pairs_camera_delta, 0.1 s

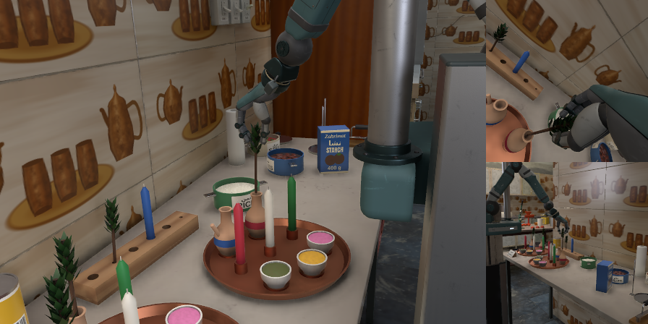R 29 -58 1002, 12 91 39, -80 -15 59, 26, tips 15 26 125, 24 67 125, 7 67 125. Base. Camera 529, -5 -95 -32

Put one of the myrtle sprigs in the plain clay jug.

position x=+0 y=-19 z=-5 rotation rx=+1.1 ry=-2.0 rz=-2.1 grip=-4 thumb thumb_x=+0 thumb_y=+3 thumb_z=-1 index index_x=+0 index_y=-1 index_z=+0 middle middle_x=-1 middle_y=-1 middle_z=+0 | base forward=+0 left=+0 turn_left=+0.0
